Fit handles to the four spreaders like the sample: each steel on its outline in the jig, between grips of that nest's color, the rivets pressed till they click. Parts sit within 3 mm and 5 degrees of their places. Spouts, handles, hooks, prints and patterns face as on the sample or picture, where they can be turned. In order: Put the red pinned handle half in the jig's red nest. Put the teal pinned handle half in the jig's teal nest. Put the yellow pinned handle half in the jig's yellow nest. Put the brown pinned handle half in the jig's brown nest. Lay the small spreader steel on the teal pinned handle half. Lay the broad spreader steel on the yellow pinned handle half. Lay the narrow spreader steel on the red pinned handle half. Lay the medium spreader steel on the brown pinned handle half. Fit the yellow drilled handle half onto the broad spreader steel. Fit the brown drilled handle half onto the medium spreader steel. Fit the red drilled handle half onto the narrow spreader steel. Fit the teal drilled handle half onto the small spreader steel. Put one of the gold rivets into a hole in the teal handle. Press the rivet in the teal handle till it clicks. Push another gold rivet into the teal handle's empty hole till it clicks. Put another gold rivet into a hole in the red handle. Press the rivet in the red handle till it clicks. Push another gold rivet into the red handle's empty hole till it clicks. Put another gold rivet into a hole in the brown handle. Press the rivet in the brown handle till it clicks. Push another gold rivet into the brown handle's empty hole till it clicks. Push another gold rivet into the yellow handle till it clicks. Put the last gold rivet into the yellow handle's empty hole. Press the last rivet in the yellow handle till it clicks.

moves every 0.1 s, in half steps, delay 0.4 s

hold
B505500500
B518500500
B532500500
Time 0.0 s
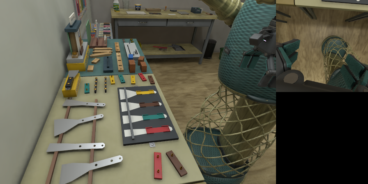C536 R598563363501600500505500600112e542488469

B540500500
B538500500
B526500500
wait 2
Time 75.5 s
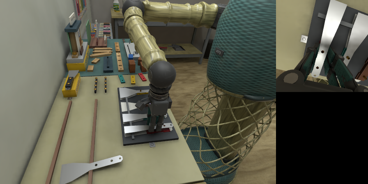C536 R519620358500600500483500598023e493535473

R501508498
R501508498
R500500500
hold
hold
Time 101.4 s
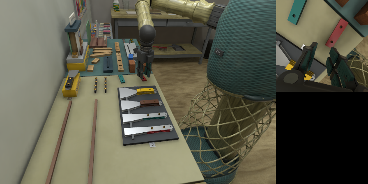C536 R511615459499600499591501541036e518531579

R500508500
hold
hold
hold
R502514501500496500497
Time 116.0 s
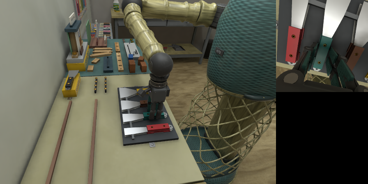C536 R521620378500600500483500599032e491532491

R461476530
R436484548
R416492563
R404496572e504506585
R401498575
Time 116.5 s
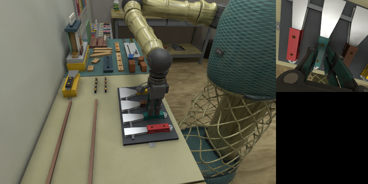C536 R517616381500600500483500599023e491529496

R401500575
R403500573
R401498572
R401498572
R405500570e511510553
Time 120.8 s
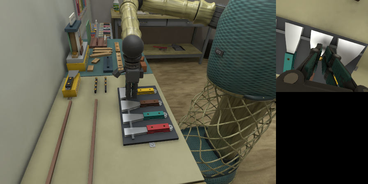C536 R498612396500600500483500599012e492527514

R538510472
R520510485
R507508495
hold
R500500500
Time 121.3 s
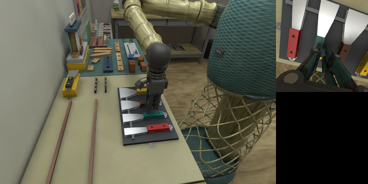C536 R521613379500600500483500599012e491528492

hold
hold
R502500501
R504502501
R507504501
R507504501
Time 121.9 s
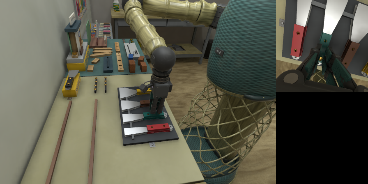C536 R523615378500600500483500599012e491529491

R506504499
R503508500
R500510500
R500510500
R500510500
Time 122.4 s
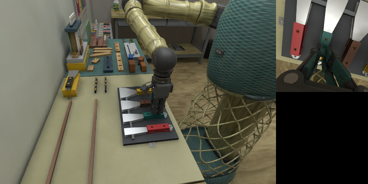C536 R524616378500600500483500599012e491529491

R500512500
R500512500
R500500500
hold
hold
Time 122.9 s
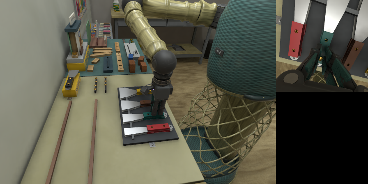C536 R524618378500600500483500599012e491530491

hold
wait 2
R500500500500500500510
R500500500500500500506
hold
hold
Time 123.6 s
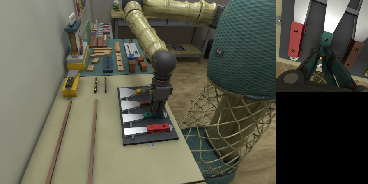C536 R524618378500600500483500599012e491530491

hold
R503494500
R503488500
R500490500
hold
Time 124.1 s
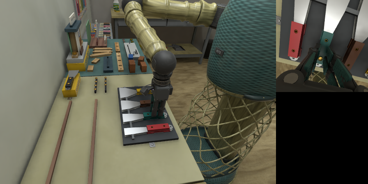C536 R524618378500600500483500599018e491530491

hold
R501500498500500500482
hold
hold
hold
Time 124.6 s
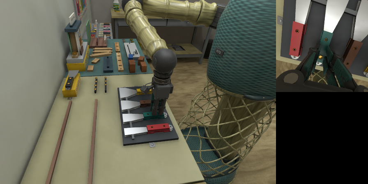C536 R524617378500600500483500599018e491529491

R500502500
R500510500
R500518500
R500524500
R500532500
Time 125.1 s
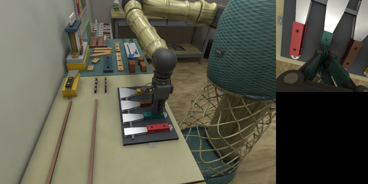C536 R524617378500600500483500599000e491529491

R500540500
R500546500
R500546500500500503500
hold
hold
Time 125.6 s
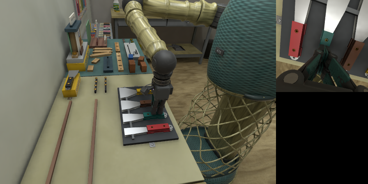C536 R524618378501600500483500599000e491530490

R500528500
R499510502500500503517
R496496505
R486484512
R462482531e499492543
R437486552e499498568
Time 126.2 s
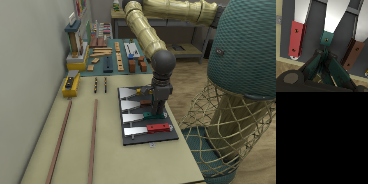C536 R524618378501600500483500599000e491530490

R417494572e501502588
R404498582
R400500583
R400500583
R399500583
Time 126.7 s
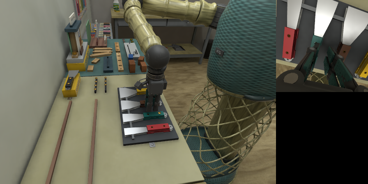C536 R516615385500600500483500599023e491528499

R399500583e516508579
R398500585
R399500583
R405500577
R411502572
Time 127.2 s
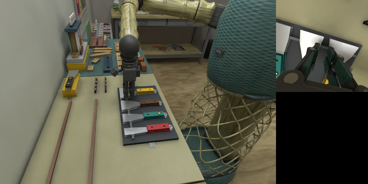C536 R489615408500600500483500599023e493528525

R427506562
R444510547e509514528
R465514528
R483514512
R496510502
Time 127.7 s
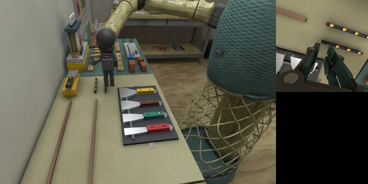C536 R460615432500600500483500599023e498530543

hold
R501502498
hold
hold
hold
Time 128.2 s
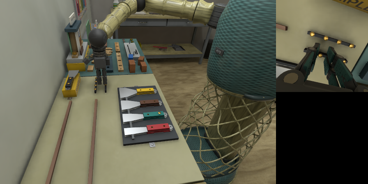C536 R453618437500600500483500599023e499532545

hold
hold
R501510498500500500497
R501520498500500500497
R500522500500500500497
R500516500
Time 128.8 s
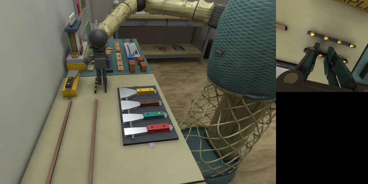C536 R453619437500600500483500599023e499532545

hold
R501504498500500500490
R501504498500500500487
R500504500
hold
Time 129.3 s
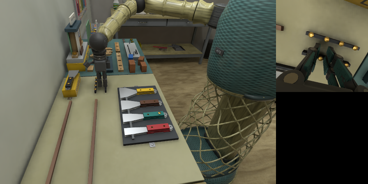C536 R453623437500600500483500599020e499534545

R500500500
R500486500
R503466497
R518452481
R537452460
R560468435
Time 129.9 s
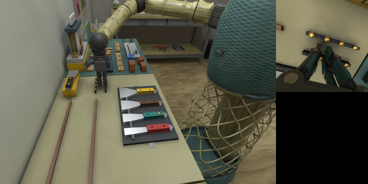C536 R453623437500600500483500599011e499534545

R578486416e483492445
R585496407e480498432
R587498405e481498428
R586500405e482500424
R588500407e484496418
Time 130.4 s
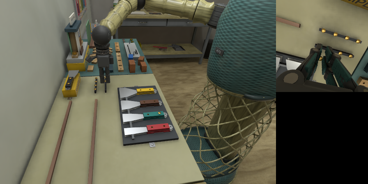C536 R463613427500600500483500599011e497528538

R588500407e486498412
R585500407e489500412
R581500412e492504411
R575502419
R562504432
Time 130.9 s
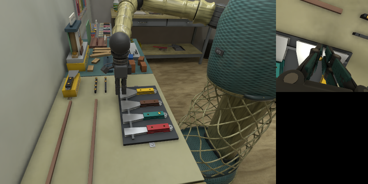C536 R484612403500600500483500599011e493527521

R550508448
R531510468
R515512484
R505508494
R501504498
